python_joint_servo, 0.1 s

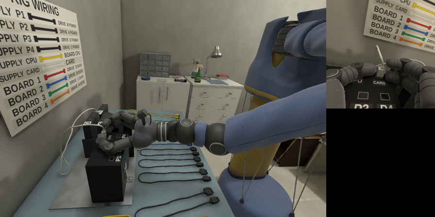R joints 90 14 128 105 -34 -20 -5, 391 -1051 964, -12 -99 -11, -97 9 20, 18, tips 0 -20 158, 15 20 160, -15 21 160. Torso joints 682. Base. Camera 788 -901 1231, -91 9 -41, 7 100 7
arm.servo_j([1.577, 0.249, 2.242, 1.824, -0.596, -0.341, -0.079])
arm.gripper.move(0.018)
arm.move_thumb(0.000, -0.020, 0.158)
arm.move_index(0.015, 0.020, 0.160)
arm.move_middle(-0.015, 0.021, 0.160)
torso.move(0.682)
base.move(0.000, 0.000, 0.000)

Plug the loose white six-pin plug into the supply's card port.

arm.servo_j([1.555, 0.206, 2.225, 1.853, -0.581, -0.328, -0.046])
arm.gripper.move(0.036)
arm.move_thumb(0.000, -0.031, 0.159)
arm.move_index(0.015, 0.027, 0.160)
arm.move_middle(-0.015, 0.027, 0.160)
torso.move(0.683)
